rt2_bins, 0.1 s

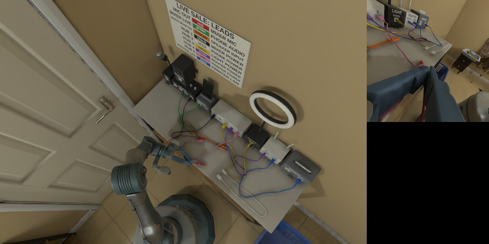R 418 37 889, 9 -94 -33, -98 -14 12, 0. Base. Camera 273 -177 2046, 27 28 -92, 45 -88 -14

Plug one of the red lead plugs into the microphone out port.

0 127 127 133 142 131 132 255 128 128 128
